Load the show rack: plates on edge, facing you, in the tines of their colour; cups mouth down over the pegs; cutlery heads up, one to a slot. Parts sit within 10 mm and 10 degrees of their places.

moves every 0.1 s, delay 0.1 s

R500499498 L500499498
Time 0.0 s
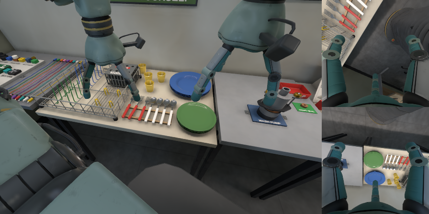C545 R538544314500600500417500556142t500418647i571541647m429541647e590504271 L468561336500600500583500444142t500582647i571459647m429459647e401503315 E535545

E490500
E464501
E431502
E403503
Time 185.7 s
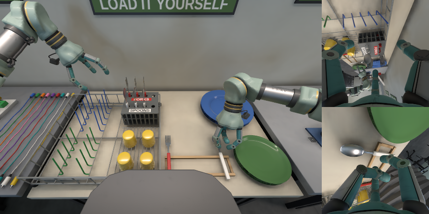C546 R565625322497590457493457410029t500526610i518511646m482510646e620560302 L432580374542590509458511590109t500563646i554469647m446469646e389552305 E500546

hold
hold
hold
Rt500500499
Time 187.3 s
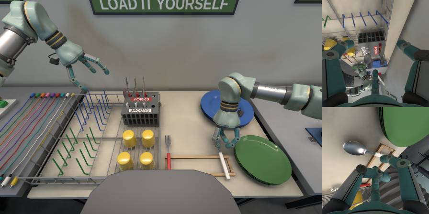C546 R564626323500590456502456410029t500526610i518511646m482510646e617559304 L432580374542590509458511590109t500563646i554469647m446469646e389552305 E500546

R500527497
R500527498t500500499
R500523499
R500516499
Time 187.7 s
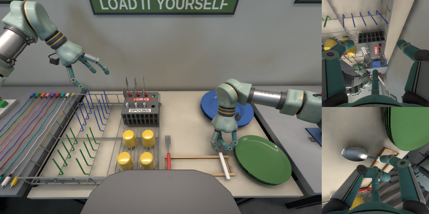C546 R564632323500590456501456410029t500526611i518511646m482510646e617564304 L432580374542590509458511590109t500563646i554469647m446469646e389552305 E500546

R500509499t500499501
hold
hold
hold
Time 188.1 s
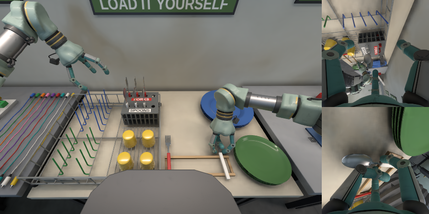C546 R564638323501590456501456410029t500525611i518511646m482510646e616566304 L432580374542590509458511590109t500563646i554469647m446469646e389552305 E500546

Rt500500499
hold
Ri494497499m506497499
Rt500500501
Ri494496499m506497499
Ri494496498m506497498
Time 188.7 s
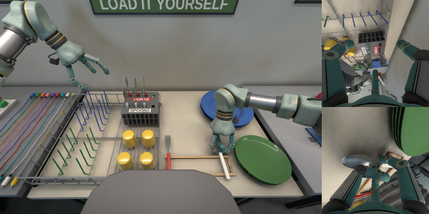C546 R564638323501590456501456410023t500525611i514509646m486508646e616566305 L432580374542590509458511590109t500563646i554469647m446469646e389552305 E500546

Ri494496498m506497498
Rt500500498i494496497m506497497
Ri493496496m507497497
Rt500500499
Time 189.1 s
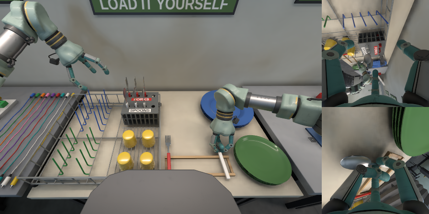C546 R564638323501590456501456410015t500525611i509505645m490505644e616566304 L432580374542590509458511590109t500563646i554469647m446469646e389552305 E500546

Rt500500499i493499497
hold
Rt500499499
Rt500499499
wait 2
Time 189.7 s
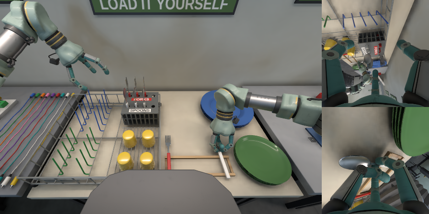C546 R564638323500590456501456410013t500524608i509503644m491504644e616566304 L432580374542590509458511590109t500563646i554469647m446469646e389552305 E500546

R500494500501499501500
R500488501502498502500
R500474504505495504500
R499462508509492506500
R496447515515486508500
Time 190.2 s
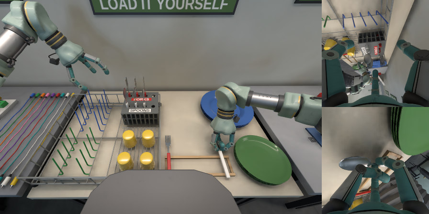C546 R564635323500591458503458409013t500524608i509503644m491503644e617564304 L432580374542590509458511590109t500563646i554469647m446469647e389552305 E500546

R492438521519482509500
R486434526524477510500
R480435529526474510500
R474440530528472509500
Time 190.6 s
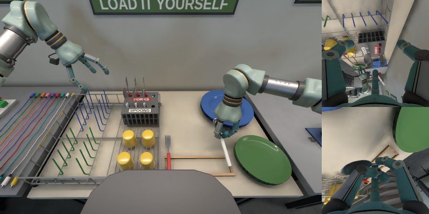C546 R562617330497597476523477406013t500524608i509503644m491503644e620554302 L432579374542590509458511590109t500563646i554469647m446469646e389552305 E500546

R469445531528470509500
R463451532527469511500
R458455533525468513500
R453460533522468516500
